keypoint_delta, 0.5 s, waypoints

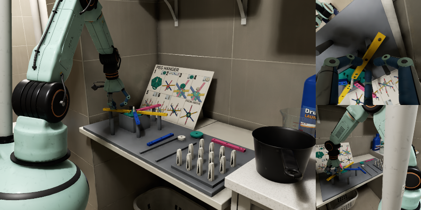R -207 368 1245, 5 99 15, 34 -15 93, 28, tips 0 -22 133, 19 11 133, -20 11 133. Base. Camera 479, -1 28 96, 100 2 0

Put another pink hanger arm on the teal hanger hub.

R583469459499500497502504486t500500500i501500500m501500501
